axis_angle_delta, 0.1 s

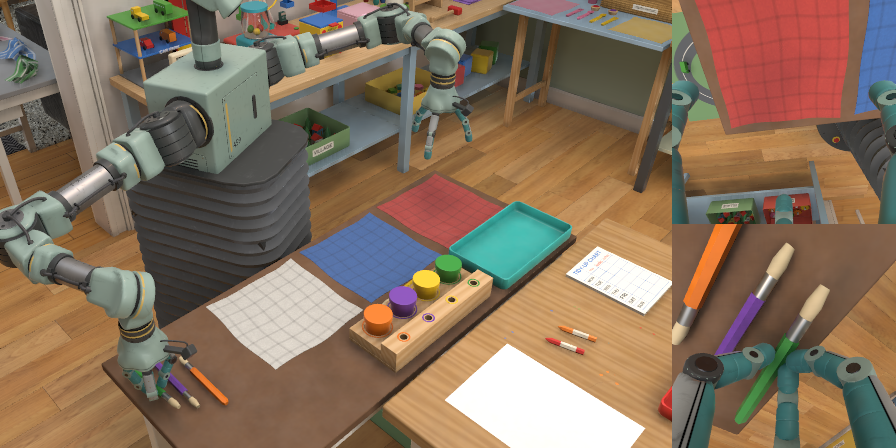R 220 -613 36, 0 0 -100, -30 -95 0, 7, tips 0 -17 146, 8 6 143, -3 6 144. L 517 231 204, 0 0 -100, 0 -100 0, 142, tips 0 82 147, 71 -41 147, -71 -41 147. Base. Camera 869 -1228 1009, -32 74 -59, 92 39 -1

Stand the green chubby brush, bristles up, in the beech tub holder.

right position: 0.0 0.0 0.5; gripper: 0.0; thumb: 0.0 1.8 -0.9; index: -1.4 -0.9 -1.0; middle: 1.5 -1.4 -1.3
left position: 0.0 0.0 0.0; rotation: 0.93 0.34 -0.15 0.1
base: 0.0 0.0 0.0
